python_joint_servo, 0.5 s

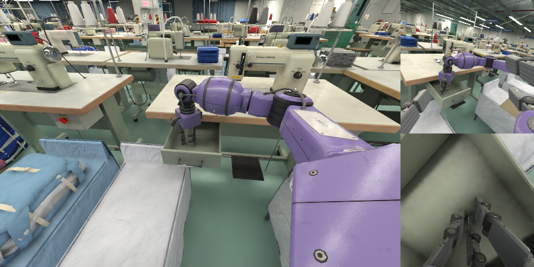R joints 87 76 -43 87 -100 91 -50, 674 -338 21, 0 0 -100, 98 -17 0, 11. L joints 72 42 23 113 -65 86 -4, 552 98 370, 2 -100 -7, -92 -5 39, 128. Torso joints 191. Camera 239 -54 479, 61 -49 -62, -63 -78 0
right.servo_j([1.510, 1.327, -0.751, 1.513, -1.738, 1.581, -0.879])
right.gripper.move(0.011)
left.servo_j([1.251, 0.732, 0.407, 1.980, -1.126, 1.494, -0.070])
left.gripper.move(0.128)
torso.move(0.191)

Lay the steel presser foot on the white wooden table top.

right.servo_j([1.587, 1.363, -0.719, 1.532, -1.690, 1.683, -0.869])
right.gripper.move(0.008)
